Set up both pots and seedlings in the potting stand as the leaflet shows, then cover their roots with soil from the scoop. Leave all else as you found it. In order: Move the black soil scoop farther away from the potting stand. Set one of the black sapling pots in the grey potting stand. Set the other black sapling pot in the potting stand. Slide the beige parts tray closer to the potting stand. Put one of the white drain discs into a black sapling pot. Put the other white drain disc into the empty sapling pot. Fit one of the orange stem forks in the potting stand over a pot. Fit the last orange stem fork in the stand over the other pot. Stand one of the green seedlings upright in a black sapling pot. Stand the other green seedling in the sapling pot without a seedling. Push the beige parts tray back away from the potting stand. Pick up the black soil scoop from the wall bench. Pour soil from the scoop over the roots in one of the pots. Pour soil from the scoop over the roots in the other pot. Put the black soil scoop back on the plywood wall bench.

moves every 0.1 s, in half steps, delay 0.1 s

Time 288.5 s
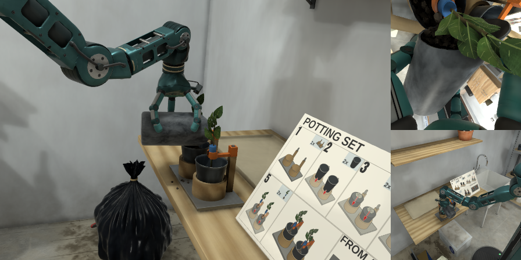C519 R493579485512589455514454412102t500426650i547527653m456525653e444534449

R491504495503496481500
R483504505505514481500
R479504513504522479500
R479506513504520477500
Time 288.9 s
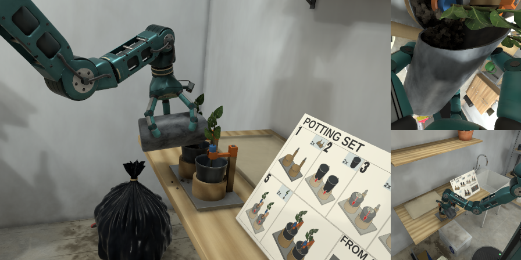C519 R491580484526587458508455411102t500426650i547527653m456525653e437541445

R487506501504504477500
R495506487504486477500
R499506481504480477500
R498506484504484477500
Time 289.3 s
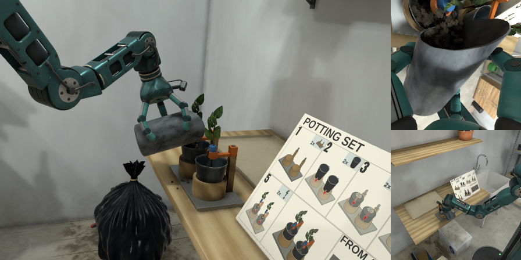C519 R489582485539582459497457410102t500426650i546527653m456525653e429547442

R494506496504496479500
R488506507504510479500
R486506512505516481500
R487506512503512481500
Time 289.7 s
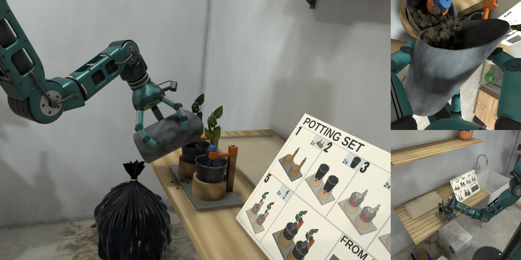C519 R489584484554575463493460409102t500426650i546527653m456525653e422552436

R494502500502502484500
R496502491503492486500
R489498485503492490500
R479494485501498493500
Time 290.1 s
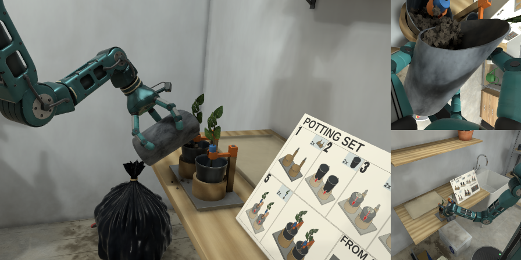C519 R487585485562569462486463408102t500426650i546527653m456525653e417554433

R476494484
R483496479501502497500
R495496466501504497500
R506496450501506497500
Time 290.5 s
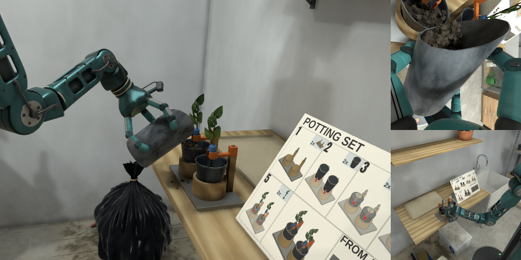C519 R483584481565566464485464408102t500426650i546527653m456525653e414556429

R510498440503506497500
R508496436503506497500
R506496435501506497500
R505494438501506497500
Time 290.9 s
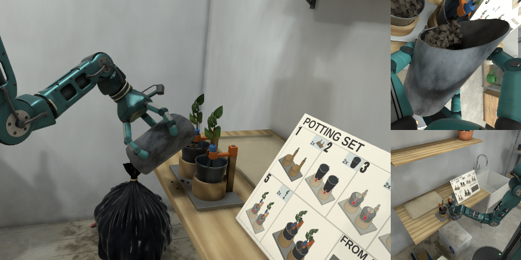C519 R485584469565565462480466408102t500426650i546527653m456525653e411559420

R505496444502504499500
R508498451500504500500
R517500472500504504500
R525500492500502506500
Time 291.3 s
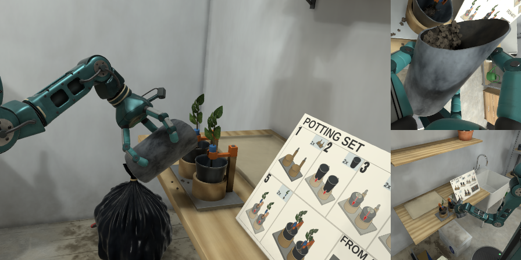C519 R486584456564565460477467409102t500426650i546527653m456525653e407560413

R519500503
hold
R498498501
R497496499500500500500
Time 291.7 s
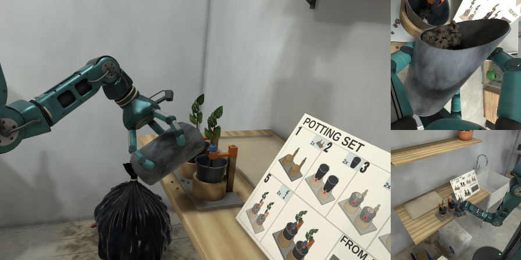C519 R490584455562567459477466409102t500426650i546527653m456525653e410560414

hold
hold
hold
hold
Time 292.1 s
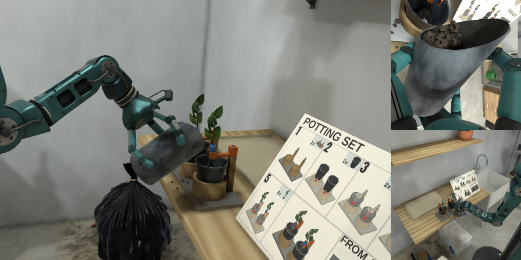C519 R490584455562567459477466409102t500426650i546527653m456525653e410560414

hold
hold
hold
hold
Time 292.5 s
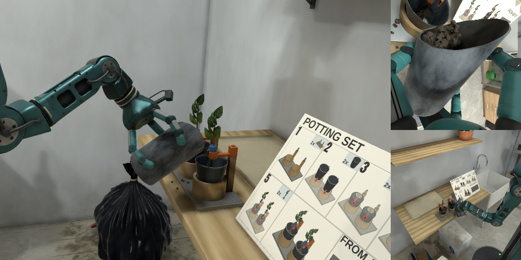C519 R490584455562567459477466409102t500426650i546527653m456525653e410560414

hold
hold
hold
hold
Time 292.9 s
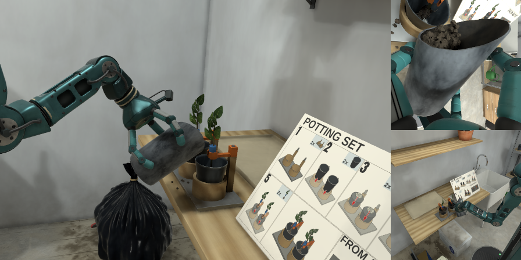C519 R490584455562567459477466409102t500426650i546527653m456525653e410560414

hold
hold
hold
R503496501496504502500
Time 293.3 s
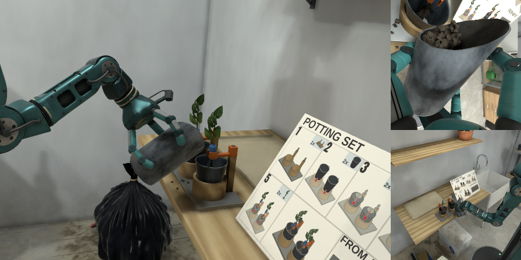C519 R490584455562567459477466409102t500426650i546527653m456525653e410560414

R508496503492508501500
R513494505495506504500
R516496507499500507500
R517496504499500509500
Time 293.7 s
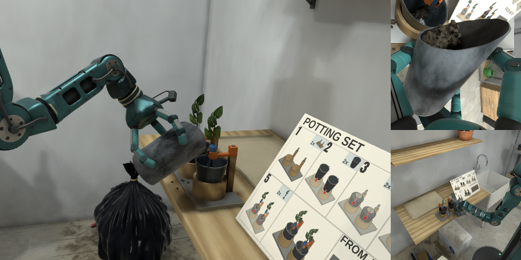C519 R491584456560566454474462411102t500426650i546527653m456525653e412559418

R514496503500500511500
R515494505501500513500
R512494504500500515500
R510492504499500520500
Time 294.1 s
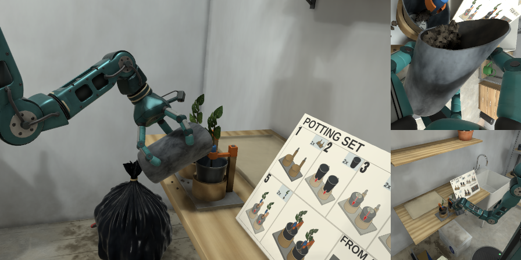C519 R495584456555570454477460411102t500426650i546527653m456525653e417558421

R510490503500500522500
R508488503500502522500
R506490504501504523500
R506490504499504524500
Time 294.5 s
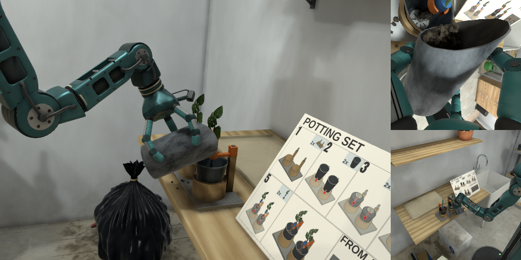C519 R497583457543577453483456412102t500426650i546527653m456525653e424555426

R508490503499504524500
R506490504500504522500
R506490504500506522500
R508490503500506522500
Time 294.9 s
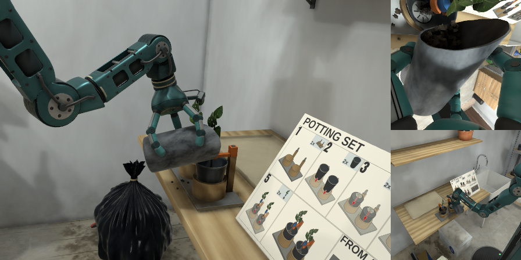C519 R498581458528583452488453413102t500426650i546527653m456525653e433550431

R508490503502504521500
R508490503502506521500
R508490503502508521500
R508492503501508519500
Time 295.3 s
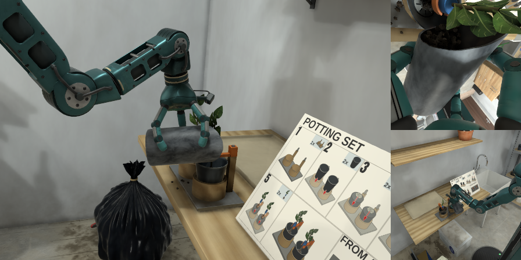C519 R499580459513586451492452413102t500426650i546527653m456525653e441545434

R507492506502506516500
R505492507502506514500
R503492503503506512500
R504494494503494507500
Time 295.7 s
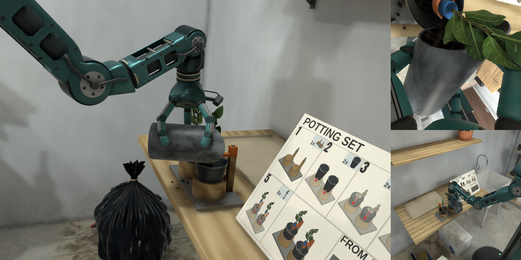C519 R501579460500587451493451413102t500426650i546527653m456525653e448539436

R506496489503484503500
R499498498503500503500
R495496513503522503500
R492496523503534503500
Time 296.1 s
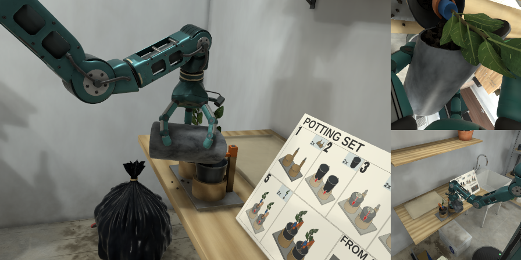C519 R501579459498588453498453412102t500426650i546527653m456525653e449538436

R493498520503532501500
R498498505503508501500
R502496488503484503500
R505496481503472503500
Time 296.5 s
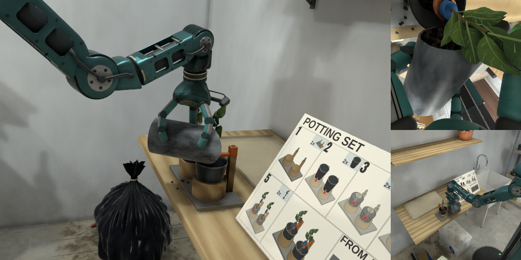C519 R500579462489589455483454413102t500426650i546527653m456525653e450537437

R506496483503476501500
R499496498503498501500
R495498513503522503500
R492496523503534503500
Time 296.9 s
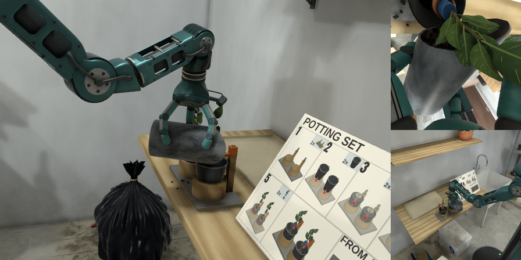C519 R501578459494589455494455411102t500426650i547527653m456525653e450538435

R494496522503532503500
R498496505503510501500
R502496488503484501500
R504496479503472501500
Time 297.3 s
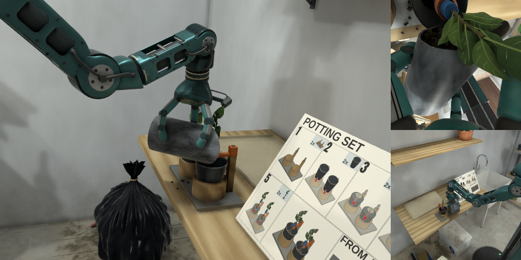C519 R500578463485590459479456413102t500426650i547527653m456525653e451536436

R506496483505476502500
R501498497503498503500
R495498513503522503500
R493498525503534503500
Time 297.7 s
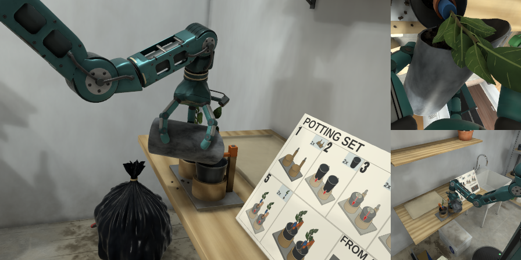C519 R501578460490591459490458410102t500426650i547527653m456525653e451538435

R496496521503532501500
R498496505503510501500
R500496489504488500500
R501496487503484501500
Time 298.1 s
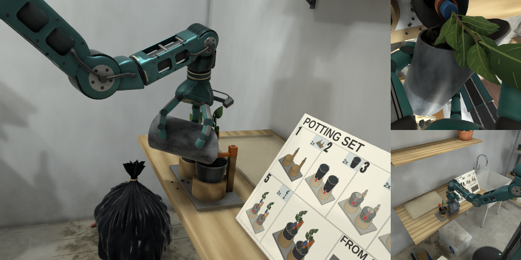C519 R500578464482591463475459412102t500426650i547527653m456525653e452536436

hold
hold
hold
hold
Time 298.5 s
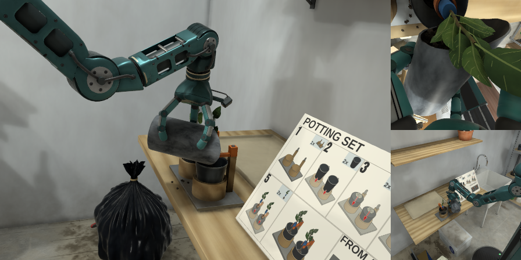C519 R500578462484591462481460410102t500426650i547527653m456525653e451537435

hold
hold
hold
hold
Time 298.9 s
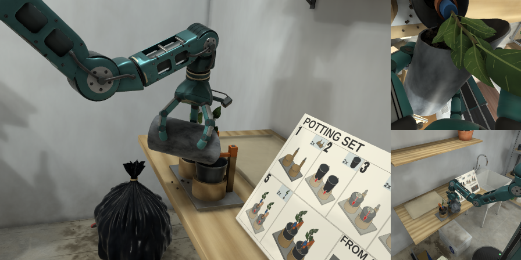C519 R500578462484591462481460411102t500426650i547527653m456525653e451537435

R503498492503488501500
R505498487503478501500
R500496496503498501500
R494496511503524501500
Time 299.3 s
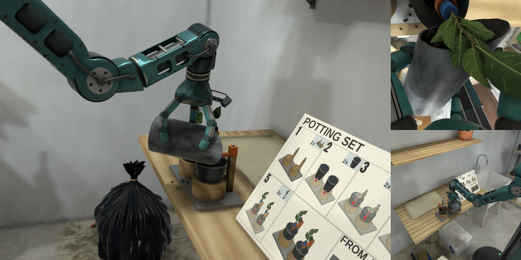C519 R501579461487592462488460409102t500426650i547527653m456525653e452537434

R492496523503536501500
R495498524503532501500
R499496507503508501500
R502496488503482501500
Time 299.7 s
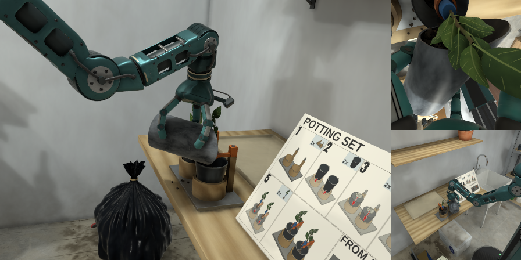C519 R499578465480592466470462413102t500426650i547527653m456525653e452537435

R504496477503470501500
R504496479503472503500
R500496496503496503500
R497498514503524501500
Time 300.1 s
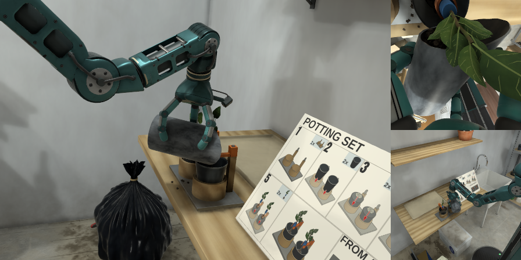C519 R500578461485592465485463408102t500426650i547527653m456525653e452537433

R495498524503536501500
R494498522503534501500
R499496507503508501500
R502496488503482501500
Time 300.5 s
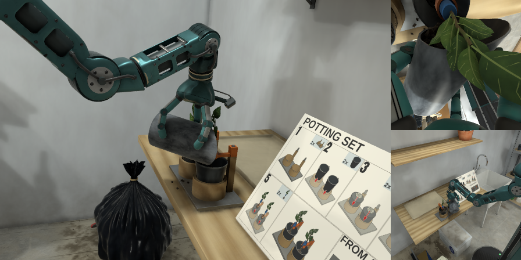C519 R499579465477593470466464413102t500426650i547527653m456525653e452537434

R504496477503470501500
R504496479503472501500
R501496497503496501500
R495498515503524503500
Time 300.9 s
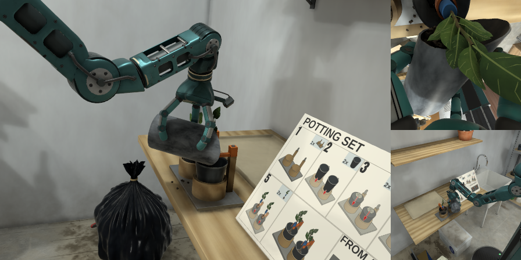C519 R500578462482593468481464408102t500426650i547527653m456525653e452537433

R495498524503536501500
R496496521503534501500
R498494505503508501500
R501496487504482500500
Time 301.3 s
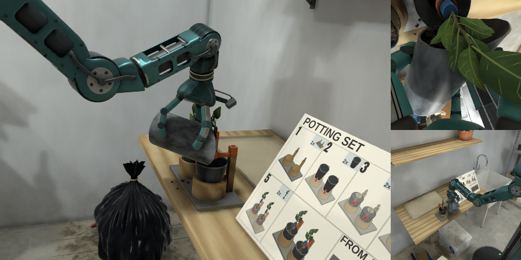C519 R499578466475593473463465414102t500426650i547527653m456525653e452537434

R504496477504470500500
R505496481503472501500
R499496498503496501500
R495498515503524501500
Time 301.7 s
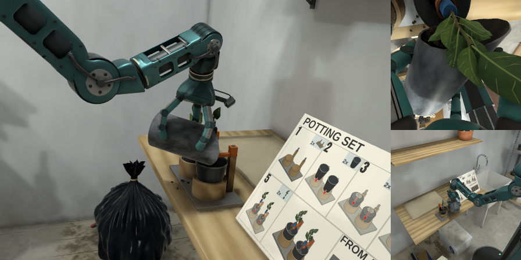C519 R500578462480594471478467408102t500426650i547527653m456525653e452538432

R495498524503536501500
R496496523503534501500
R498496505503510501500
R501496487503484501500
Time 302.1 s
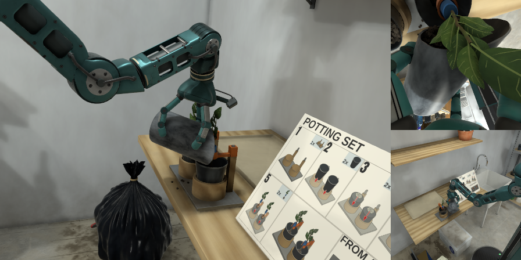C519 R499578467474594477459468414102t500426650i547527653m456525653e452538433

R501496487503482501500
R500496496
hold
hold
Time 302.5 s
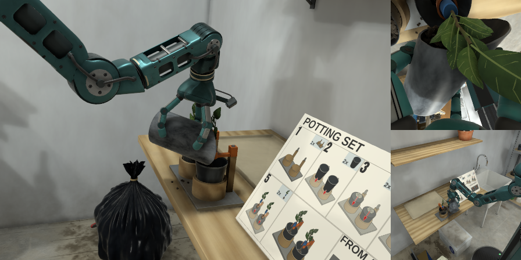C519 R499578465476594476467468411102t500426650i547527653m456525653e452538432

hold
hold
hold
hold
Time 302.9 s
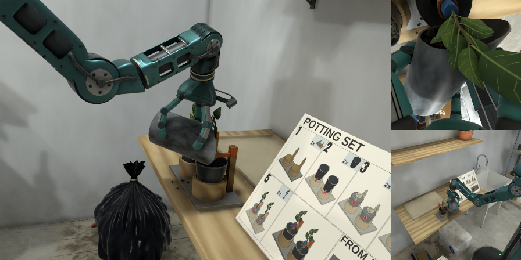C519 R499578465476594476467468411102t500426650i547527653m456525653e452538432

hold
hold
hold
hold
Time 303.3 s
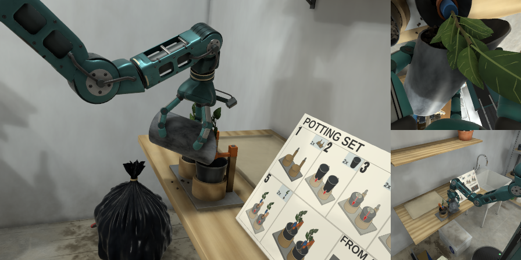C519 R499578465476594476467468411102t500426650i547527653m456525653e452538432

hold
hold
hold
hold
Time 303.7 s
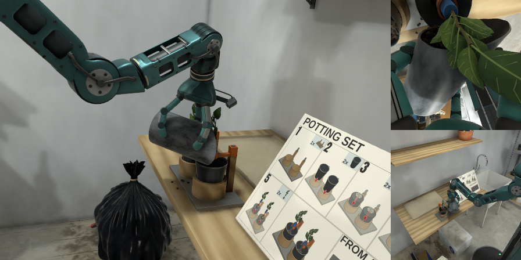C519 R499578465476594476467468411102t500426650i547527653m456525653e452538432

hold
hold
hold
hold
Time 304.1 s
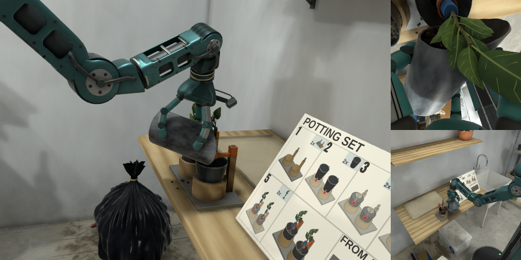C519 R499578465476594476467468411102t500426650i547527653m456525653e452538432

hold
hold
hold
hold
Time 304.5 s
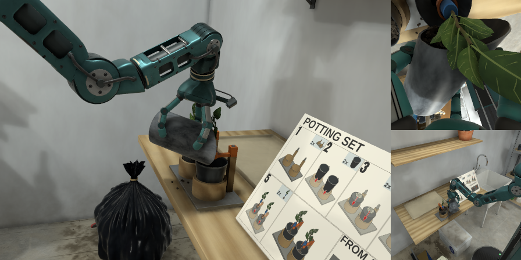C519 R499578465476594476467468411102t500426650i547527653m456525653e452538432

hold
hold
hold
hold
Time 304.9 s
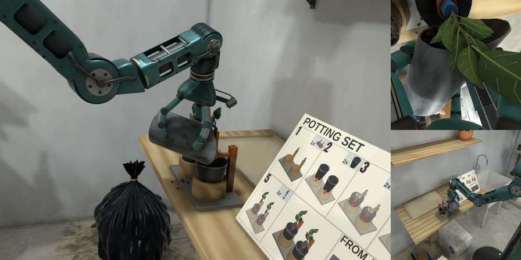C519 R499578465476594476467468411102t500426650i547527653m456525653e452538432

hold
hold
hold
hold
